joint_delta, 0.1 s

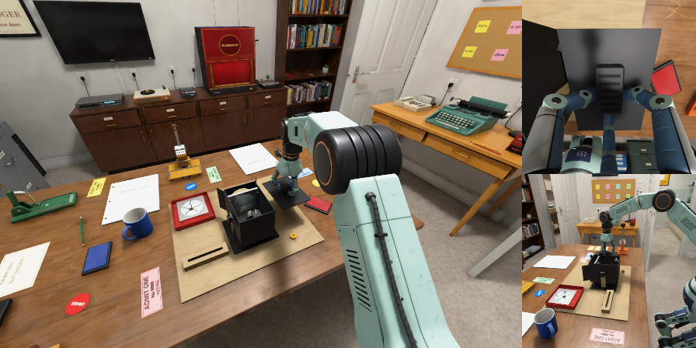R joints 18 33 69 4 66 100, 557 -180 901, 1 0 -100, -50 -87 -1, 33, tips 0 -26 146, 23 14 146, -18 10 144. Torso joints 167. Base. Camera 58 172 1431, 72 -35 -60, -43 -90 0

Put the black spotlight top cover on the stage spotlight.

R489465469496566516485t500515494i482486490m513493494
